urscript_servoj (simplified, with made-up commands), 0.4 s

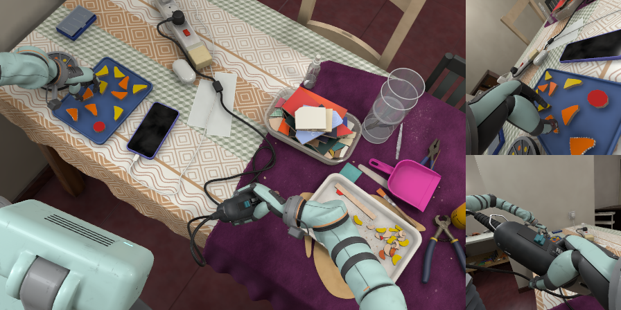R joints 98 56 -102 93 -9 58 115, 446 -24 155, -72 48 -50, 47 87 16, 13, tips 8 15 106, 16 45 102, 4 34 92. L joints 62 104 -80 105 97 -22 14, 485 463 48, 0 1 -100, -98 21 0, 16, tips 13 -19 104, 13 -59 105, 5 -36 63. Torso joints 171. Base. Camera 126 -202 1155, 38 23 -90, 63 -77 7
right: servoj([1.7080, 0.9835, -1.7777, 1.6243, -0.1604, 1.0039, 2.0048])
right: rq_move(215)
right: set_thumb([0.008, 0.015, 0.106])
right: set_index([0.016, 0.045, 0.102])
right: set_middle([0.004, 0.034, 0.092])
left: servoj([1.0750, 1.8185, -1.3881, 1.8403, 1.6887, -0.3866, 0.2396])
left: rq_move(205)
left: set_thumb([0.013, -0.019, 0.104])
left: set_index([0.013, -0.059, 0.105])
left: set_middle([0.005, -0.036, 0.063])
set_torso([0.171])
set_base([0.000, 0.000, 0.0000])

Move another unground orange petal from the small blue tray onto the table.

right: servoj([1.7120, 0.9837, -1.7794, 1.6236, -0.1620, 1.0029, 2.0079])
right: rq_move(254)
right: set_thumb([0.011, 0.030, 0.105])
right: set_index([0.017, 0.030, 0.095])
right: set_middle([0.005, 0.029, 0.087])
left: servoj([0.9946, 1.9454, -1.3970, 2.0420, 1.0031, -0.4224, 1.1584])
left: set_thumb([0.012, -0.019, 0.104])
set_base([0.000, 0.000, 0.0001])
